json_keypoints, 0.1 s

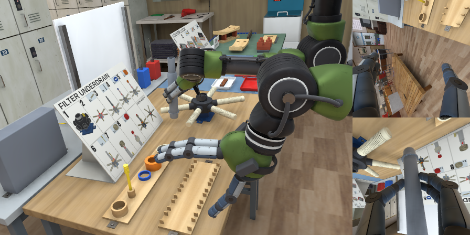R 513 -301 185, 62 -37 -69, 54 84 4, 24, tips 0 -19 144, 12 22 146, -12 20 146. L 356 224 246, 83 1 -56, -56 0 -83, 126, tips 0 75 145, 12 -74 147, -12 -74 147. Base. Camera 257 630 590, 24 -86 -45, -97 -22 -10
{"right": {"points": [438.4, -257.4, 268.0, 501.4, -319.7, 184.2, 525.1, -283.2, 186.2], "thumb": [0.0, -19.4, 144.2], "index": [11.5, 22.0, 146.4], "middle": [-11.5, 20.5, 146.1]}, "left": {"points": [256.1, 223.5, 312.8, 314.7, 224.1, 185.1, 396.4, 224.2, 306.3], "thumb": [0.0, 75.2, 145.4], "index": [11.5, -74.0, 146.6], "middle": [-11.5, -74.0, 146.6]}, "base": [0.0, 0.0, 0.000]}

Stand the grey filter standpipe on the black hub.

{"right": {"points": [415.7, -325.7, 280.0, 470.6, -393.7, 196.4, 490.3, -372.7, 197.3], "thumb": [0.0, 1.6, 135.2], "index": [11.5, 1.1, 138.5], "middle": [-11.5, 2.3, 138.8]}, "left": {"points": [256.3, 223.6, 312.7, 315.0, 224.3, 185.1, 396.6, 224.4, 306.2], "index": [11.5, -74.1, 146.5], "middle": [-11.5, -74.1, 146.5]}}
